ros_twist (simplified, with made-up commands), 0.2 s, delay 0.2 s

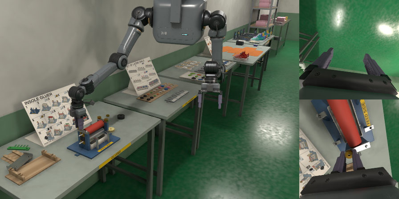R 573 -436 154, 0 0 -100, 48 88 0, 23. L 417 279 328, 34 8 -94, 2 100 10, 94. Base. Camera 1787 349 908, -89 -26 -38, -29 96 2

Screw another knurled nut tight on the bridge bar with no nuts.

right_twist: {linear: {x: 0.000, y: -0.002, z: 0.000}, angular: {x: -0.01, y: 0.00, z: -2.02}}
right_gripper: {position: 0.010}
left_twist: {linear: {x: 0.000, y: 0.000, z: 0.000}, angular: {x: 0.00, y: 0.00, z: 0.00}}
left_gripper: {position: 0.094}
cmd_vel: {linear: {x: 0.000, y: 0.000}, angular: {z: 0.00}}
